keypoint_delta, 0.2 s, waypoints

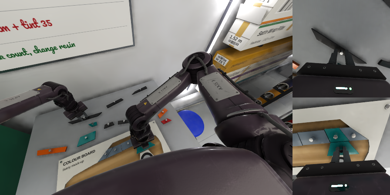R -13 616 131, 4 100 -8, 91 -1 41, 11. L -430 629 308, 0 100 0, 64 0 77, 24. Base. Camera 642, 0 79 61, 100 0 0

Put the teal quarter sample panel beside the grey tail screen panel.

R505503488502501524483501515 L500503500 B500500500
